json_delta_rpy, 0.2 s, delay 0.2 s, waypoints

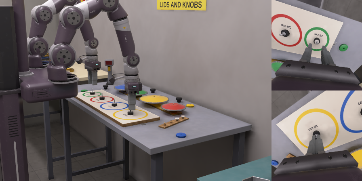R 356 -258 49, 0 0 -100, 32 95 0, 3. L 363 187 84, 0 1 -100, -6 100 1, 33. Base. Camera -447 -1621 512, 50 83 -24, 86 -52 -1

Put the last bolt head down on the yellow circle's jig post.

{"right": {"position": {"x": -0.1, "y": 0.6, "z": 0.7}, "grip": 0.20}, "left": {"position": {"x": -0.6, "y": -0.3, "z": -1.0}, "rotation": {"roll": -0.5, "pitch": 0.2, "yaw": -0.1}}, "base": {"forward": 0.2, "left": 0.0, "turn_left": 0.0}}
